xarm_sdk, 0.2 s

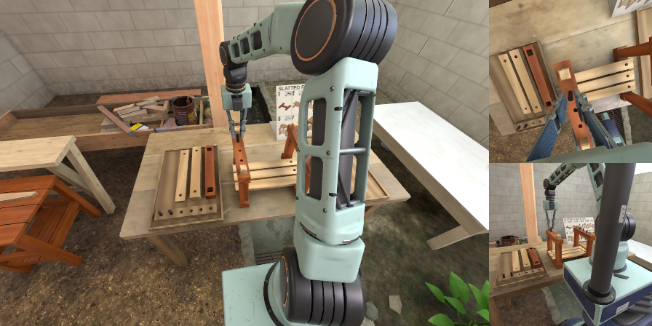R 562 67 992, 0 -1 -100, -1 -100 1, 21. Base. Camera -3 124 1458, 65 -10 -75, -15 -99 0
arm.set_servo_cartesian([562.3, 66.9, 991.8, 179.7, 0.2, -0.4])
arm.set_gripper_position(127)
base.move(0.0, 0.0, 0.0)

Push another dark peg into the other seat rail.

arm.set_servo_cartesian([562.3, 66.9, 1001.8, 179.6, 0.0, -0.4])
